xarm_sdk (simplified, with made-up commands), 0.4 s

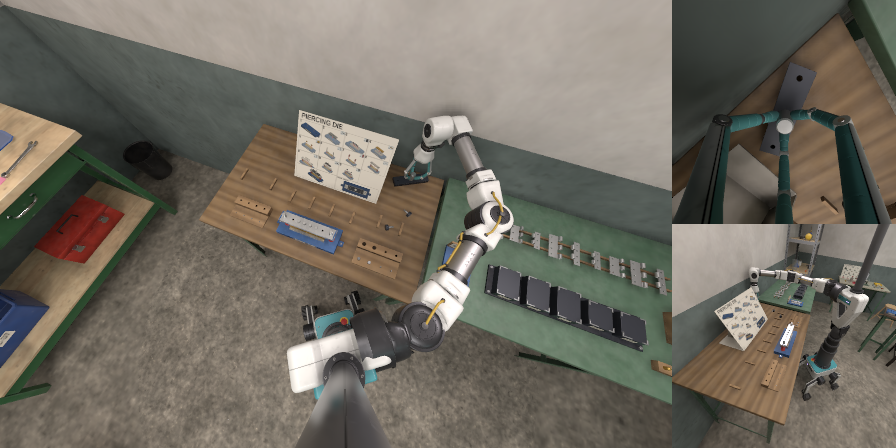R 630 -525 39, 0 -1 -100, -96 29 -1, 18, tips 0 -15 199, 14 9 199, -13 8 199. Base. Camera 139 -26 937, 36 -9 -93, -26 -97 0
arm.set_servo_cartesian([629.6, -524.8, 39.4, -179.6, -0.5, -107.0])
arm.set_gripper_position(89)
arm.move_thumb(0.0, -14.5, 198.9)
arm.move_index(14.3, 8.7, 199.5)
arm.move_middle(-13.3, 7.8, 199.5)
base.move(0.0, 0.0, 0.0)

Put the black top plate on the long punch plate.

arm.set_servo_cartesian([572.2, -476.8, 75.5, -180.3, 0.0, -110.1])
arm.set_gripper_position(112)
arm.move_thumb(0.0, 11.0, 189.0)
arm.move_index(-18.5, -10.5, 183.4)
arm.move_middle(18.7, -10.4, 183.4)
base.move(0.0, -0.2, 0.0)
